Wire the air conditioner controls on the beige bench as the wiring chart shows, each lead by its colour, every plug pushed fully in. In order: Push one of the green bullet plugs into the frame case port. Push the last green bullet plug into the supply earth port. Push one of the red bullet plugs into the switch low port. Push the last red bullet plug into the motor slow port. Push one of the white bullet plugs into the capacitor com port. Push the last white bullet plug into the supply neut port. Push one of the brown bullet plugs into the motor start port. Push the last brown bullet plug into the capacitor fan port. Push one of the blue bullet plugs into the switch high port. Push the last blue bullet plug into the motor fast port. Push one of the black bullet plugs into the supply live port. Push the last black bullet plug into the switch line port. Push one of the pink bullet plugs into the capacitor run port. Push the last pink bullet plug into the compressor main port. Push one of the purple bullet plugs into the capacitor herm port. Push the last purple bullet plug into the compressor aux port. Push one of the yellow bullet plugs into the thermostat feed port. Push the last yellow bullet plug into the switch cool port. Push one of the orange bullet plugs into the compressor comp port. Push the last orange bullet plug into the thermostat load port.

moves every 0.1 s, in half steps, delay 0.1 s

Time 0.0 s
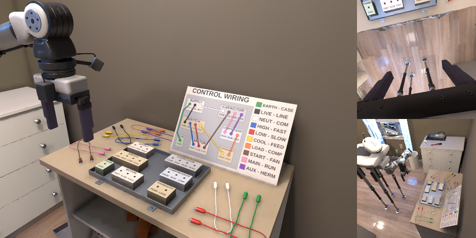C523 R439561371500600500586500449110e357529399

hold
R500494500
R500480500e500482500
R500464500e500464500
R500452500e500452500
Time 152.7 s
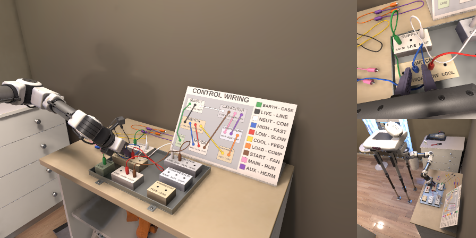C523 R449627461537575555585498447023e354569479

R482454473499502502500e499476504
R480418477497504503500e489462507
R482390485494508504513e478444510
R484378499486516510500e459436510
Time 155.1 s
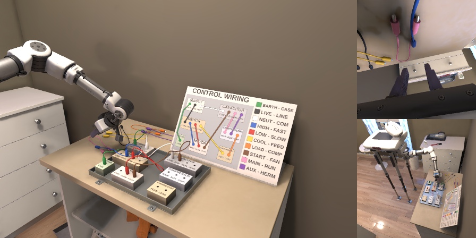C523 R409624493436565541447500416036e372537475

R500510500
hold
hold
R501528496489510484500
R503552492478520470500
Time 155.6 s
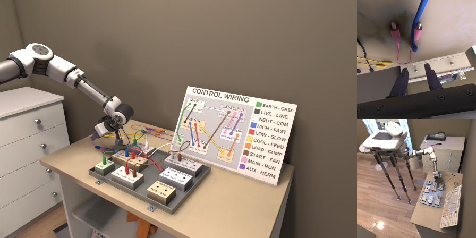C523 R410626493437565542445500416036e370538476

R501558492482518473500
R503548492489510484464e472516510
R501532496494504492500e491508503
R501512498497502497500e497504501
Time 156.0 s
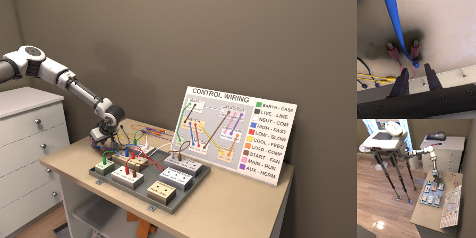C523 R410636491452579539437501422036e363540478

hold
hold
hold
hold
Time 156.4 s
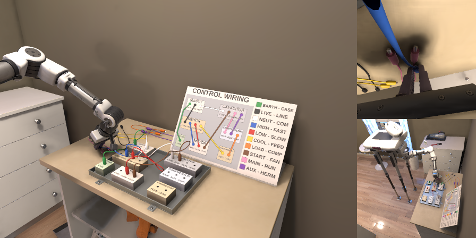C523 R410638491454580539437501423012e362541479

hold
R501472498
R504440495498498499500
R506406489497494497500e479440493
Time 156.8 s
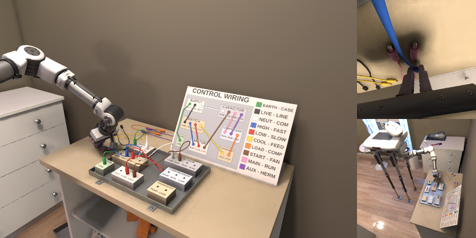C523 R410634491454580539437501423012e362539479

R508384484494488492500e472428489
R511372478493484489500e466426487
R513374473490478486500e465436486
R523388455485464476500e466452489
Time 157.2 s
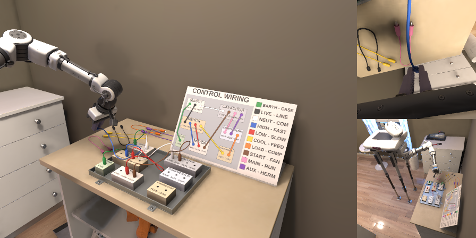C523 R412610487456584531444501417012e356526477

R536410436482450467500e465470492
R546446425482440458500e458510507
R552478420485436451500e453538516
R553496423490434446500
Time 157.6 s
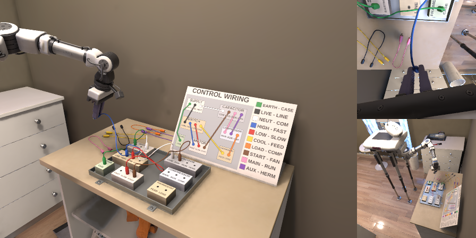C523 R420593474473596508477501403012e348520475

R556500426497434446500
R556500426503434446500
R556502428507436447500
R554500432515436448500e495508503
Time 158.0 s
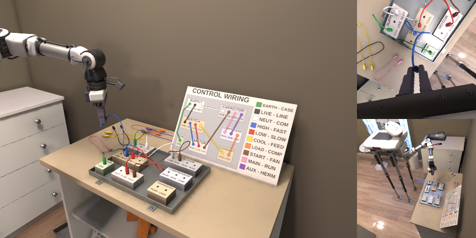C523 R431593458509600503524501403012e339524477

R554498433521434450500e524506504
R553500435526436454500e566514505
R548508438531438458500e611510497
R542538444533442465500e649512484
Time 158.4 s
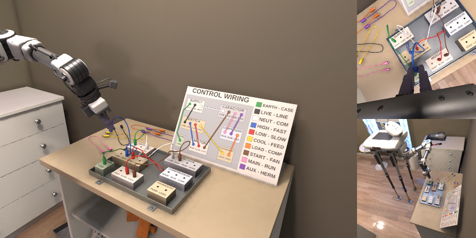C523 R442593443535587533569500428012e351526477

R535568451530450472500e666524471
R523592468518470483500e626548474
R510600482506488494500e574560487
R502586494e535552497
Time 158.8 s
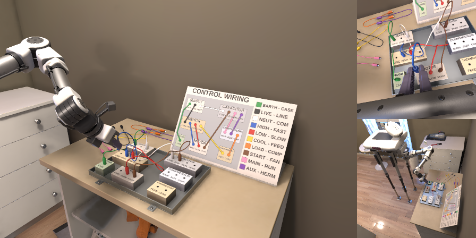C523 R448611436536577554584498446012e377534473

R501560496e520538498
R501532498500500500500e508520501
hold
hold
